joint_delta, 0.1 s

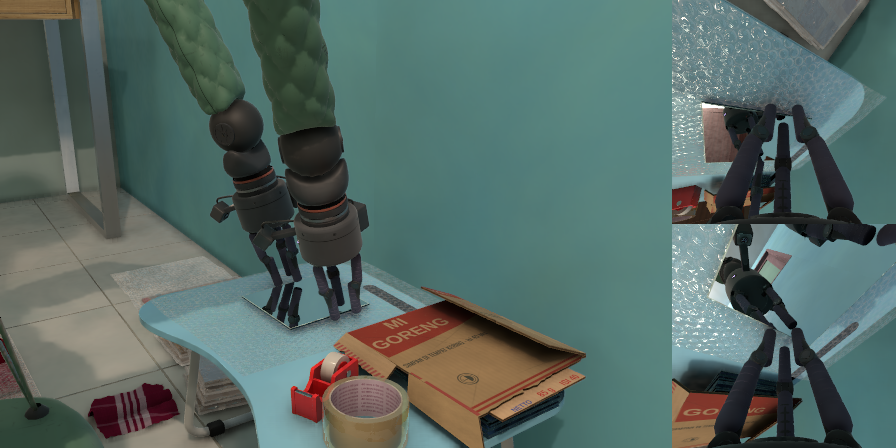R joints -5 108 6 43 -62 17 77, 590 46 274, 25 10 -96, 25 95 17, 22. L joints 20 87 23 47 -78 9 18, 580 192 274, 27 -8 -96, 57 81 10, 23. Torso joints 35. Camera 138 -648 649, 51 81 -30, 84 -54 0

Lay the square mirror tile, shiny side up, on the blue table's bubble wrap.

R504462532517470490529500 L504470522511492496506500
